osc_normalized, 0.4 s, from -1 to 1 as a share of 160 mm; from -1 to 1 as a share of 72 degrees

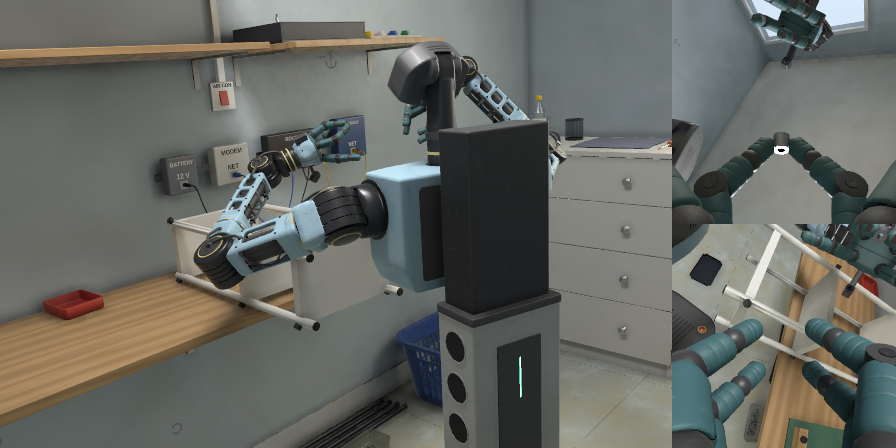R 365 -144 1189, -10 79 -60, 76 46 47, 29, tips 18 -22 131, 19 23 131, -19 22 131, -19 -23 131. L 393 40 1204, -26 -90 36, 92 -11 38, 112, tips 19 92 115, 19 -92 115, -19 -14 131, -19 10 131. Base. Camera -992 760 1346, 87 -43 -23, -45 -89 -8

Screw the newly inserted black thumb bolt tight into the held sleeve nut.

[-0.133, 0.362, 0.177, -0.088, -0.127, 0.115, 0.48, 0.000, 0.000, 0.000, 0.000, 0.000, 0.000, 0.000, 0.000, 0.000, 0.000, 0.000, 0.000, -0.007, 0.666, -0.081, -0.150, -0.090, 0.066, -1.00, 0.000, 0.000, 0.000, 0.000, 0.000, 0.000, 0.000, 0.000, 0.000, 0.000, 0.000, 0.000, 0.000, 0.000, 0.000]
